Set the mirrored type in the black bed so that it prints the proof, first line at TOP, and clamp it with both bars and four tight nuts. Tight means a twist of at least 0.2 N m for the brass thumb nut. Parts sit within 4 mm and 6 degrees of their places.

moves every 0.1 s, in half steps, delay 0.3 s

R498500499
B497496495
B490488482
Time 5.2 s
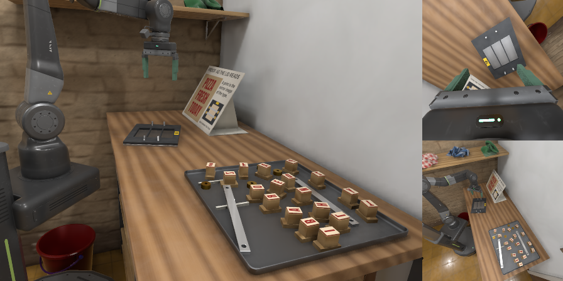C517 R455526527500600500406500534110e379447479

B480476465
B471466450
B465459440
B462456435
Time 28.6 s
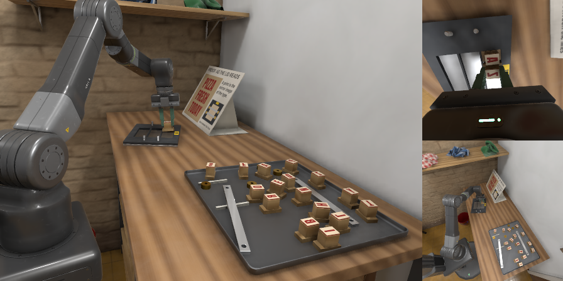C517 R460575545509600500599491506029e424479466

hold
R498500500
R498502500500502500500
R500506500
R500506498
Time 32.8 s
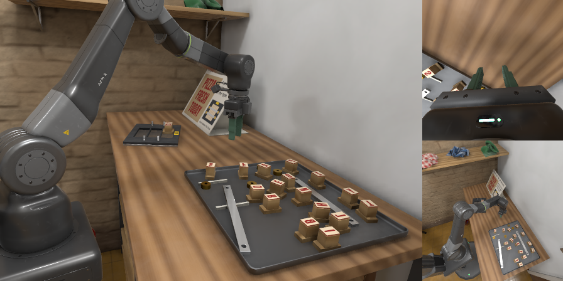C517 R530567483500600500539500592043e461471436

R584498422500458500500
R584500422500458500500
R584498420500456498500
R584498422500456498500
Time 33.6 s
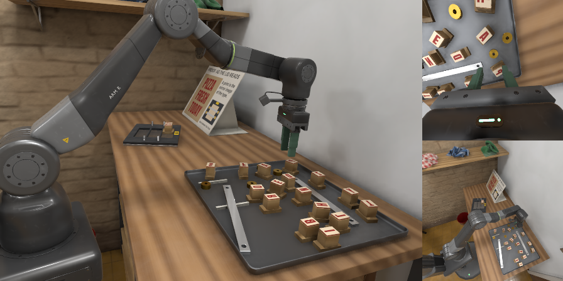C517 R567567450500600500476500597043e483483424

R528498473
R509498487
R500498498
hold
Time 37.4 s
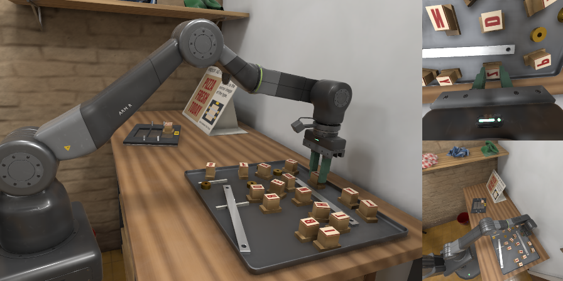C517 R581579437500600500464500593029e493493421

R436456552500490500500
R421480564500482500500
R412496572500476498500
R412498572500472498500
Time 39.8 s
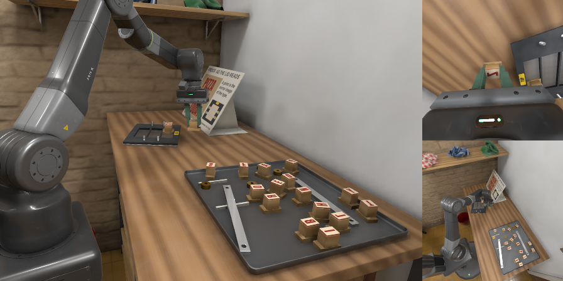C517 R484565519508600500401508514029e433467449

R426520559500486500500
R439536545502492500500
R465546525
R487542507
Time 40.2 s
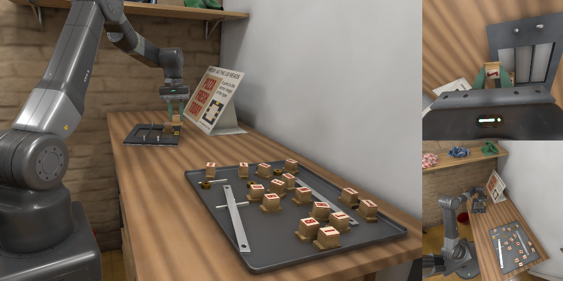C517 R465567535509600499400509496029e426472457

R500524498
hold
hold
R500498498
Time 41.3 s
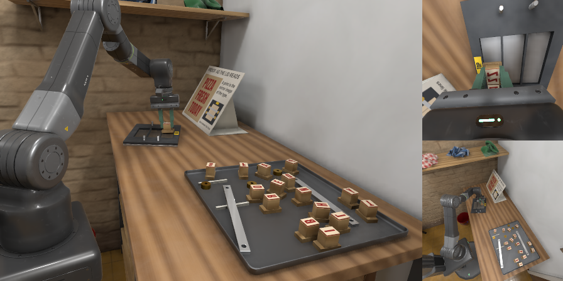C517 R460576539509600500401509494029e424476462

R499498496
R501500496
R501504496500498500500
R499506496
R497504497
R495500497
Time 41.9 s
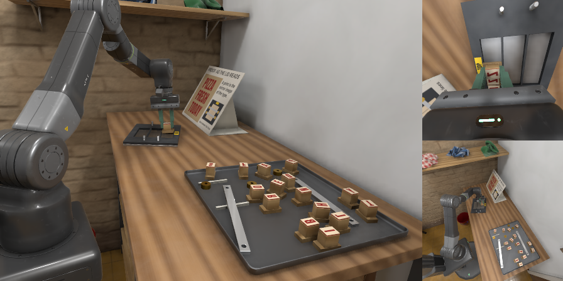C517 R461576539509600500401509494029e425476462

R496502499499500506500
R498504499498500511500
R500508500499500513500
R500508500500500510500
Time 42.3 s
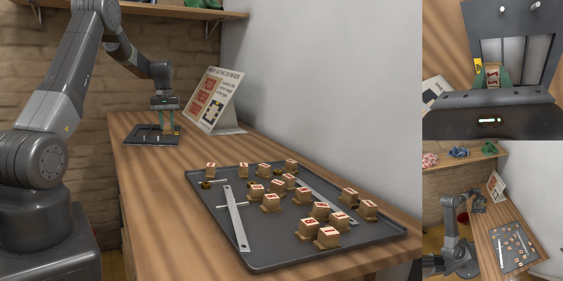C517 R460577538509600500401509494029e425476462

R500504498499500506500
R498500499
R498500499
hold
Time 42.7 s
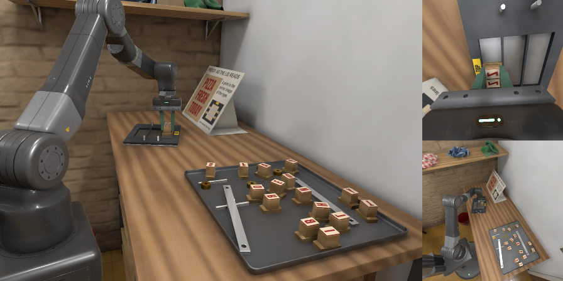C517 R461579539501600499400501494029e427478464

R500498498
hold
hold
hold
R500498498500500500511
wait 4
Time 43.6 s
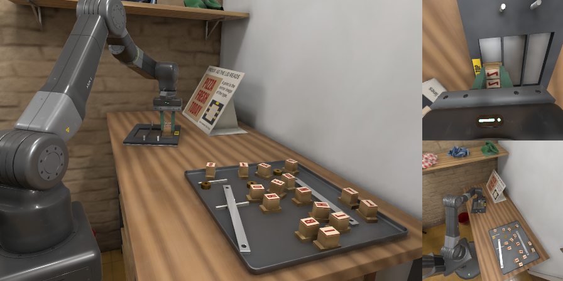C517 R461579539500600499400500494029e427478464

hold
R499496496
R497476497
R499454496
R514444472502500500503
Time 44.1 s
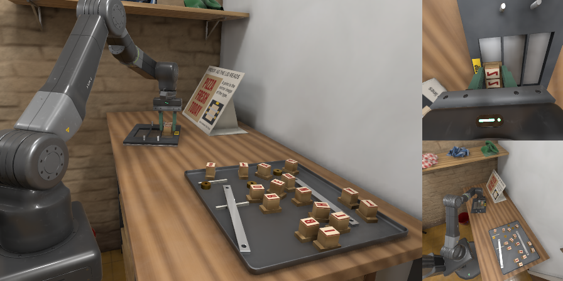C517 R461579539500600499400500494040e427478464

R535452440
R551468414500498502500
R557486402
R558496400500496500500
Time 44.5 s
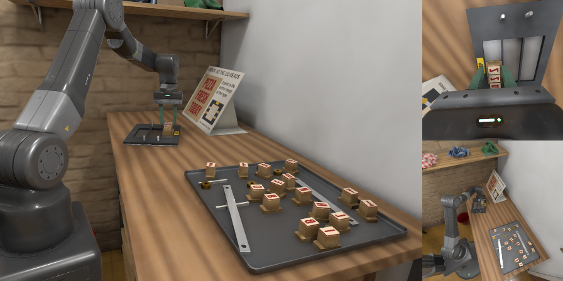C517 R464569533501600500400501494040e428472457

R558498400
R558498400500496498500
R558498400500496500500
R558498400498496500500
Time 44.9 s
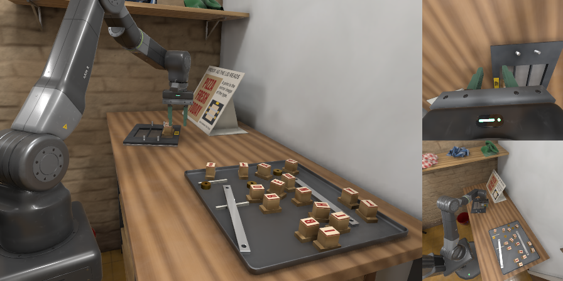C517 R477567513500600500400500491043e432464444

R558498400498496500500
R558498400500494498500
R558498400
R558498400500496500500
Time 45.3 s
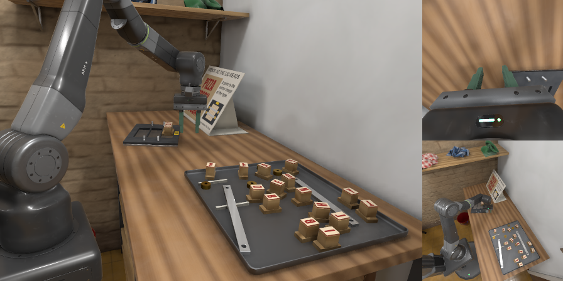C517 R491567489499600500401499488043e437459434

R558498400498496500500
R558498400498496499500
R558498400500496498500
R558498400500496500500
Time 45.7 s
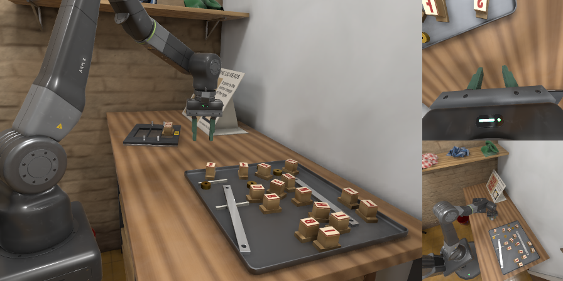C517 R504567468499600500401499484043e441457424

R559498402500496500500
R559498402498494499500
R559498402498494499500
R557498402
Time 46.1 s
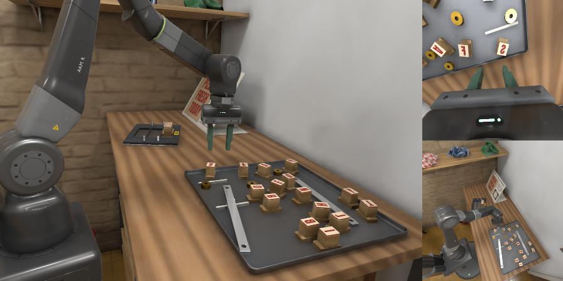C517 R515567449499600500402499482043e446456417

R559500402500496500500
R558500400
R558498400500496498500
R557498402500496498500
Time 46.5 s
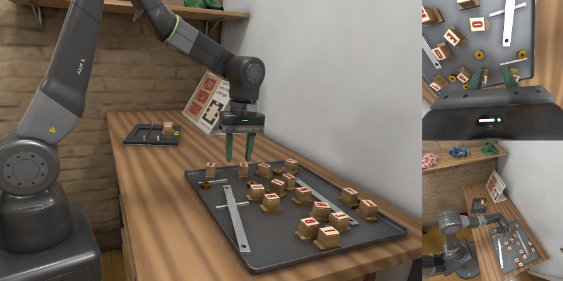C517 R528567428499600500402499478043e453457410

R557498402498494499500
R557498402
R557498402500496500500
R557498402500496500500
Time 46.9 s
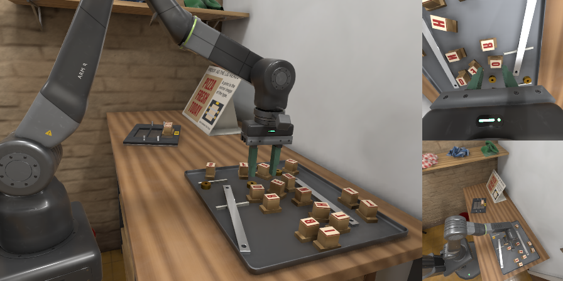C517 R541567407500600500403500475043e462460403

R557498402500496498500
R555498405500496498500
R552498409
R542498426
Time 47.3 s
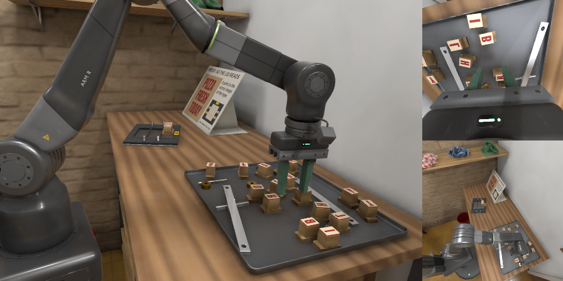C517 R553567386500600500404500472043e472465395

R529498448
R514498472
R504498491
hold
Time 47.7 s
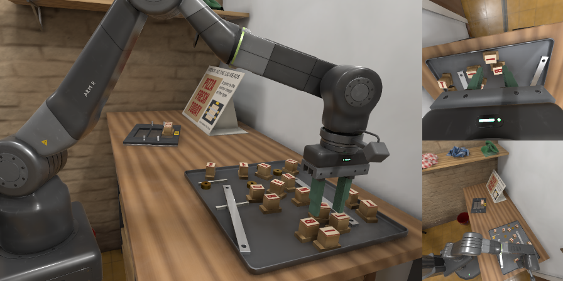C517 R563567369500600500404500471043e480471388

hold
hold
hold
hold
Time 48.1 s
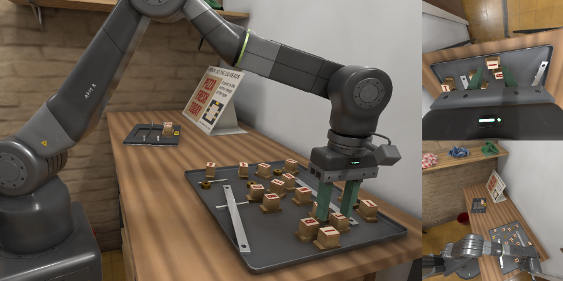C517 R564567369500600500404500471043e480472387

R497498503
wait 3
R496516501
R496534501
R496542501
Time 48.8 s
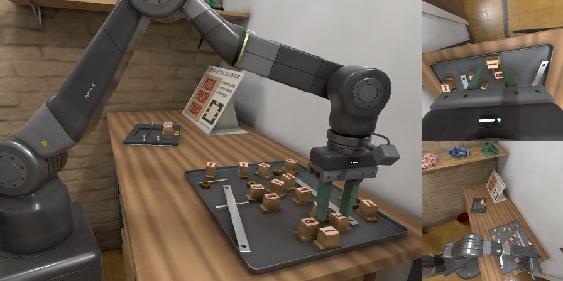C517 R564567369500600500404500471043e480472387

R496542499
R496536499
R498526500
R498512500
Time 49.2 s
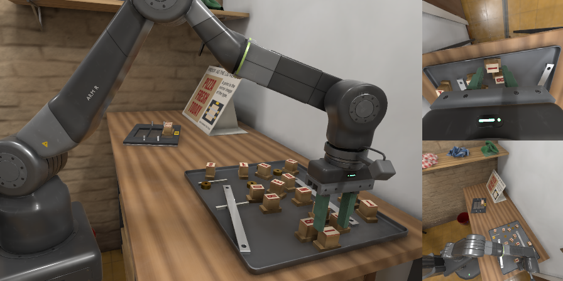C517 R563575369500600500404500471043e483474387

hold
R496498501
R496498501500500500460
R498498500500500500460
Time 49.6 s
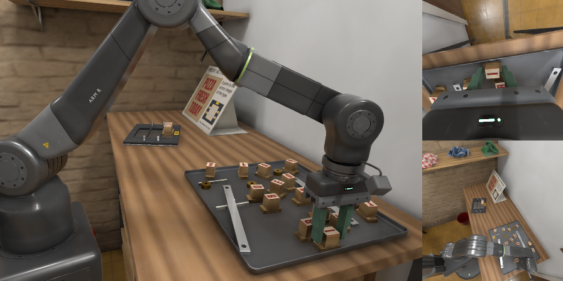C517 R563579369500600500404500471043e484475387

R498498500500500500460
hold
R498498500500500500468
hold
hold
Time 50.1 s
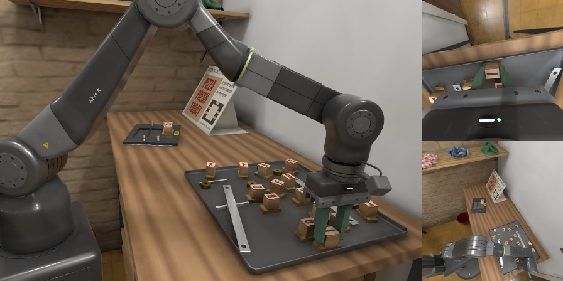C517 R564579369500600500404500471029e484475387

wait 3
R496474501
R495446505
R485430522
R471434542
R456456566
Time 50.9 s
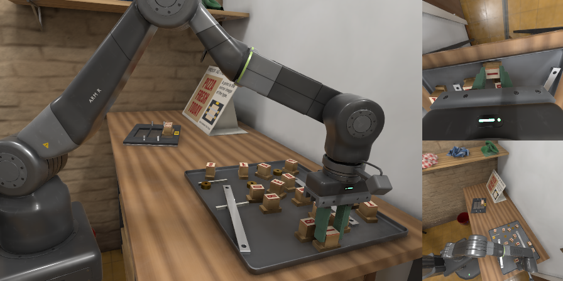C517 R563574369500600500404500471029e482474387

R444480585500502498500
R440496594500504498500
R438498595500504500500
R438498593500504500500
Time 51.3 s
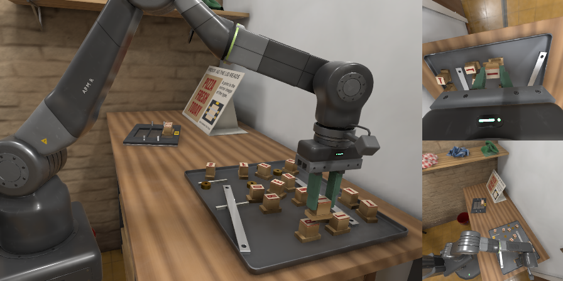C517 R557565380500600500404500471029e472466393

R438498593501504498500
R438498595501504498500
R438498595502506500500
R438498595
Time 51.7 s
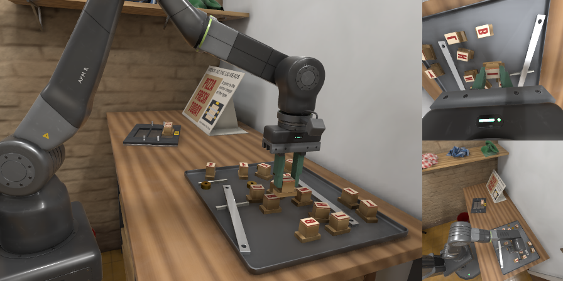C517 R544565400501600499403501474029e461460401

R438498593500504500500
R440498593501504498500
R440498593501504498500
R440498593502504500500
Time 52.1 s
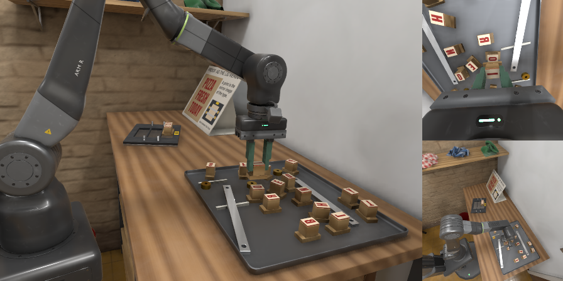C517 R531565420502600500403502477029e452456407

R440500594502504500500
R440500593501504498500
R438498593501504498500
R438498593502506500500
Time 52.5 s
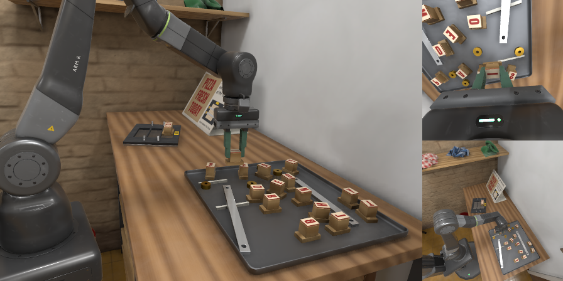C517 R519565440504600500402504481029e444455413

R440498593
R442500592500504500500
R440500593501504498500
R440500593501504498500
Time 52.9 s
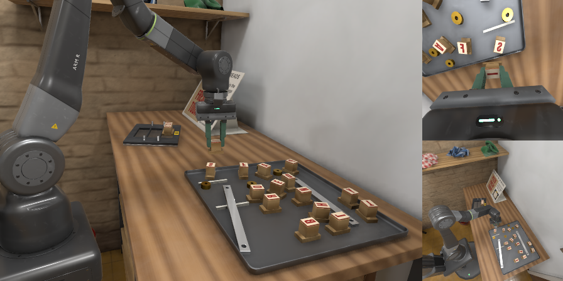C517 R506565460505600500401505484029e438454419

R440498593502504500500
R442498592502504500500
R442498592502504500500
R440500593502504500500
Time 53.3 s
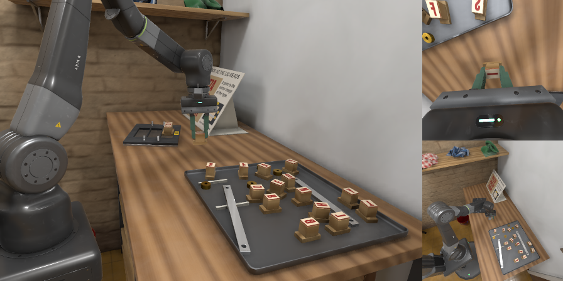C517 R493565480507600499401507487029e434456427

R440500593502504500500
R442498592501504498500
R441498590501504498500
R439498591502504500500
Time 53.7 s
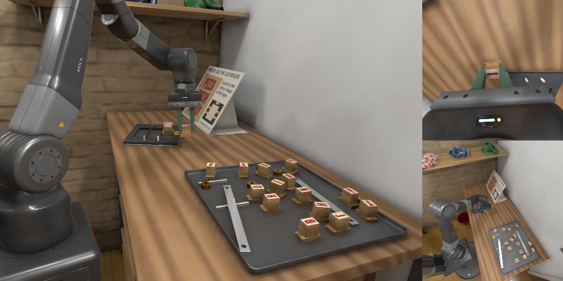C517 R481565501507600500401507490029e430460437

R441502588
R449520578500502500500
R460538563
R476546537
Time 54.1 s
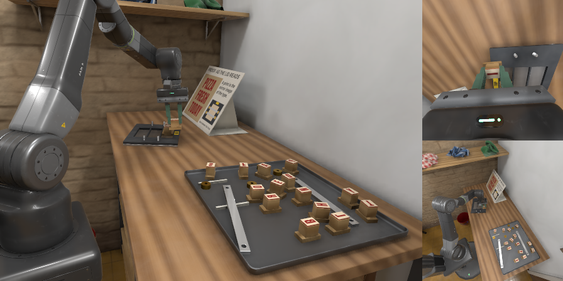C517 R468565521509600500401509493029e426465448

R492542510
R499524496
hold
hold
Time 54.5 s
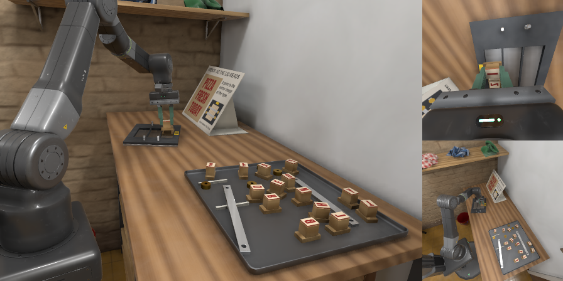C517 R461573533509600499401509494029e424472457

R500498498
hold
R501498496
hold
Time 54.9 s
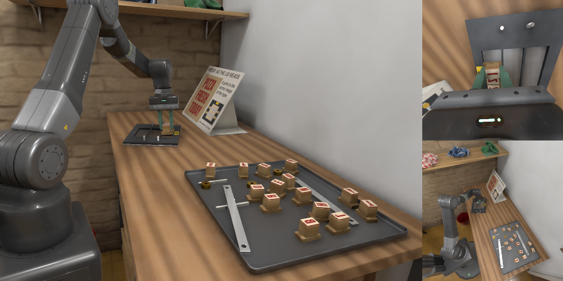C517 R461575532509600500401509494029e424472458

R501498496
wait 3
R500500498
R500504498
R500506498
R497504497
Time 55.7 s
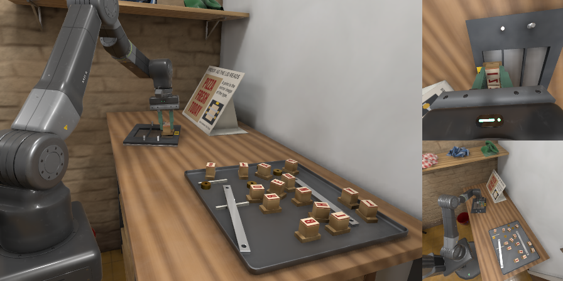C517 R461576532509600500401509494029e424472458

R495502497
R497504497501500506500
R500506498501500512500
R500508500499500513500
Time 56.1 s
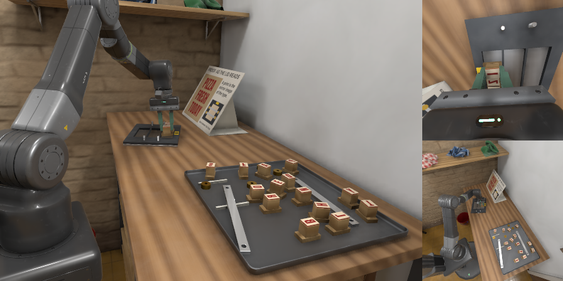C517 R461577532509600500401509494029e424472458

R500508500498500511500
hold
hold
hold
